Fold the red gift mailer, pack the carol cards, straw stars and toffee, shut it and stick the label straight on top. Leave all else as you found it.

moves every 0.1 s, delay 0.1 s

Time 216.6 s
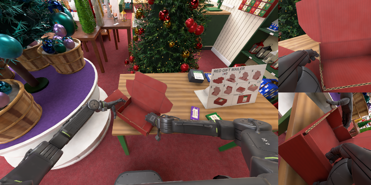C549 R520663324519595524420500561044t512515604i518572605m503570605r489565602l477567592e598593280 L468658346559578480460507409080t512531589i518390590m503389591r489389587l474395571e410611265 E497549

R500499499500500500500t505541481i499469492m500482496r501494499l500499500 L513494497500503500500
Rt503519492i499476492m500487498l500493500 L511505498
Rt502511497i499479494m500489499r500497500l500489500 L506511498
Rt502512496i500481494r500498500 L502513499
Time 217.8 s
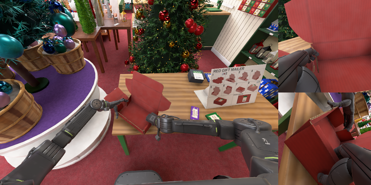C549 R520663325519595524421500561010t513532602i519554605m503554605r490555601l477552592e598593281 L471659347558579479457507410080t515532589i520389588m502389590r489389587l474395571e413611267 E497549

Rt503528486i497479491m500489495r500497500 L500472500500503498500t494499500
Rt503528485 L500460500500503497500e486488504
Rt503522489i501481492m501490495l501497499 L500461498500502497500t502500500i502499500m501500500
Rt504524487i504478491m502488494r500497499l500497499 L500474498m500499499
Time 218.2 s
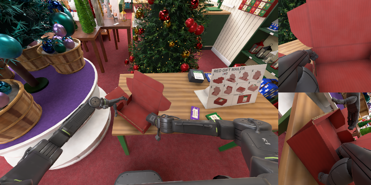C549 R520663324519595524420500561007t511534602i513554605m502553605r490553601l477551592e598593280 L472650346559578478455508411080t509531589i515392590m504390591r489389587l474395571e409608266 E497549

Rt503519491i503481492m501490495 L500488498500501498500
Rt501519491i499482492r500498500l499500500 Li501499500m499499500
hold
Ri500483493 Lt501500500
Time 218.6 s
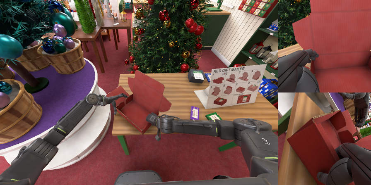C549 R520663325519595524420500561007t513533602i517553605m503553605r490552601l477550591e598593281 L472645346560577477455509411080t512531589i517390590m504389590r489389587l474395571e408608267 E497549

Rt501519491r500498500l501500500 Lt502499501
Rl501499500 Lt523484509i501498498m500498500
Lt547457507i503494495m500492500r499498500l499499499
Rt500519491r500497499 Lt553429492i504493494m500488498r498495499l496500499
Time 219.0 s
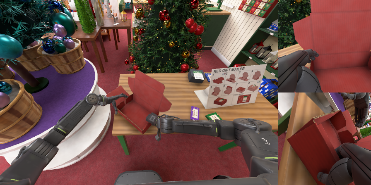C549 R520663325519595524420500561007t513533602i517553605m503552605r489552602l477550592e598593281 L472645346560576477455509411080t537515597i518387588m503385591r489388587l474395570e408608267 E497549

Lt529414472i504493494m500486495r496492496l494500499
Lt489421466m501493497l494500499
Lt478453478l496500499
Rt500518492m501490495 Lt484482492m500501501
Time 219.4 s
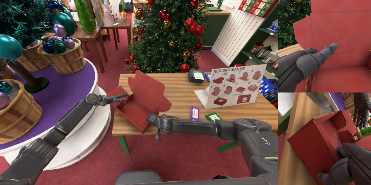C549 R520663325519595524420500561007t513533602i517553605m503552605r489551602l477550592e598593281 L472645346560576477455509411030t558419563i522380582m504373587r485380584l468397572e408608267 E497549

Lt494500504i501505505m500514511r500505504l498499499
Lt492507511i502511510m500555518r502534518l500512510
Lt485513515i502522517m501586491r505575505l507548514
Lt478514512m501573455r506579466l514569490
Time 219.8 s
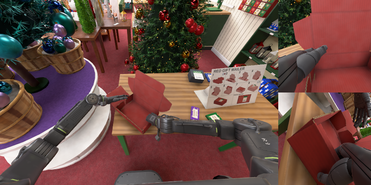C549 R520663325519595524420500561007t513533602i517553605m503552604r489551602l477549592e598593281 L472645346560576477455509411000t546423574i524392593m503431603r488420601l469416586e408608267 E497549

Lt483510505m502535451r504549451l512553464
Lt490503499i500508504l509522463
Lt497502499l503502482
Lt499503501m500500498r500499495l501500495
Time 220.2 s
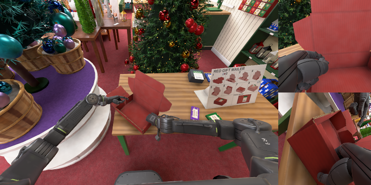C549 R520663325519595524420500561007t513533602i517553605m503552604r489551602l477549592e598593281 L472645346560576477455509411000t528432578i525405601m505466555r492469553l481469551e408608267 E497549

L502499495502502501500l500499496
L507500486506507502500
L512501477511511503500r500500499
Rt499518492m501490494r501497499 L515501472514514504500
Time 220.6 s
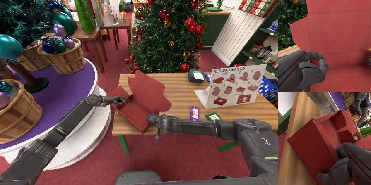C549 R520663324519595524420500561007t513533602i517553605m503552604r489551602l477549592e598593280 L473646343558578477451512414000t528435579i525407602m505466554r492468550l481468546e407608266 E497549

L516500470516514504500
L516500470516515504500
L515500469516515504500
L515499469515515503500
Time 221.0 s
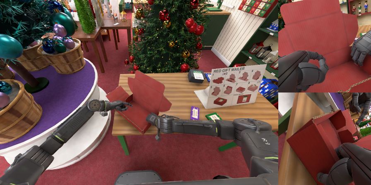C549 R520663325519595524420501561007t513532603i517553605m504552604r490551602l477549592e598593281 L479646333550585484434525429000t528435579i525407602m505466554r492468549l481468546e405610259 E497549

L515498469516514503500
L515498468516514503500
L516499468516514503500
L517500469515514503500
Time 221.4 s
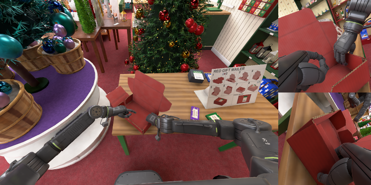C549 R520663325519595524420501561007t513532603i517553605m504552604r490551602l477549592e598593281 L484646322544590494423534447000t528435579i525407602m505466554r492468549l481468546e403611254 E497549

L519504473515513502500
L522509479515511502500
L525514484515508502500
L526516487514506502500
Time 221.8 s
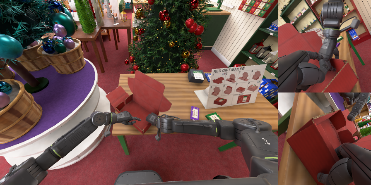C549 R520663325519595524420501561007t513532603i517553605m504552604r490551602l477549592e598593281 L491649315541591504416540465000t528435579i525407602m505466554r492468549l481468546e404613251 E497549

L524514489512505502500
L515509493508504501500
Rt499519492i500484494m500489494r500496498
hold
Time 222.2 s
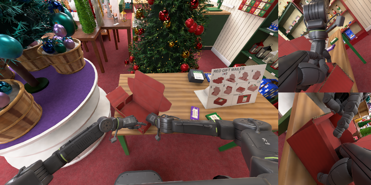C549 R520663325519595524420500561007t513532603i517553605m504552604r490551602l477549592e598593281 L497652313540591512413542473000t528435579i525407602m505466554r492468549l481468546e408616250 E497549

hold
L500499499
Rt500521490i498486494m500490494r500497499
Rt499515494i499490496m500492495r500498499 L500500499
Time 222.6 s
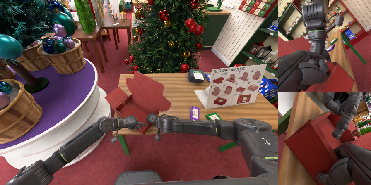C549 R520663325519595524420501561007t512531603i518551605m504551603r490550601l477549592e598593281 L497653313540591512413542474000t528435579i525407602m505466554r492468549l481468546e408616250 E497549

Rt500511496i499492497m500495497r500499499l499500500 L500503500
Rt500509497i500493497m500496498 L501506501
Rt500506498i500494498m500498499r501499500 L501507501
Rt499505498i500495498r501500500l500501500 L500506500
